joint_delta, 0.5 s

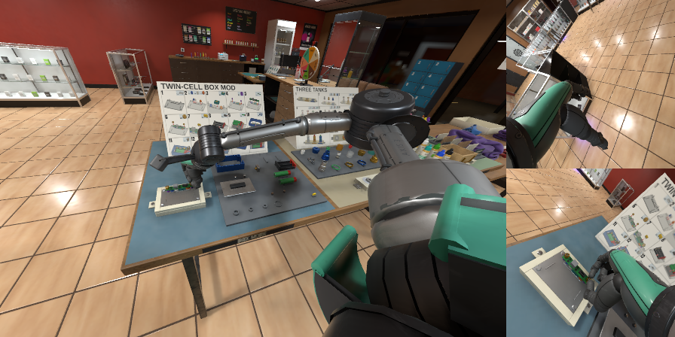R joints 121 58 -120 118 56 -58 75, 535 -195 36, 5 0 -100, 100 -4 5, 0, tips 17 36 106, 19 55 108, 7 44 72, -10 41 65, -21 40 58. L joints 109 68 -61 106 69 -112 58, 477 359 297, 0 0 -100, -85 -53 0, 96, tips 15 12 123, 21 -106 124, 4 -106 125, -13 -107 122, -28 -104 102. Torso joints 233. Base. Head -40 30. Camera 130 -59 400, 59 -56 -59, -64 -76 9

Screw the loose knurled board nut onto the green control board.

R499500500500499500501504t496498500i504504500m500500499r500500500l500500500
